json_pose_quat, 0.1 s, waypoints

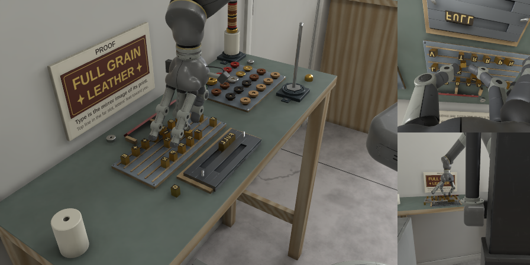R 525 357 69, -1 3 -100, -35 94 3, 20, tips 0 -22 176, 30 125 157, 0 21 178, -30 124 157. Base. Camera -170 885 631, 64 -51 -57, -64 -77 -3
{"arm": {"position": [0.525, 0.357, 0.069], "rotation": [0.002, 0.179, -0.984, -0.015], "gripper": 0.020, "thumb": [0.000, -0.022, 0.176], "index": [0.030, 0.125, 0.157], "middle": [0.000, 0.021, 0.178], "ring": [-0.030, 0.124, 0.157]}, "base": [0.000, 0.000, 0.000]}

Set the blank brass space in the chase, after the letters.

{"arm": {"position": [0.531, 0.358, 0.063], "rotation": [0.004, 0.224, -0.974, -0.016], "index": [0.030, 0.124, 0.157], "middle": [0.000, 0.021, 0.177], "ring": [-0.030, 0.124, 0.158]}}
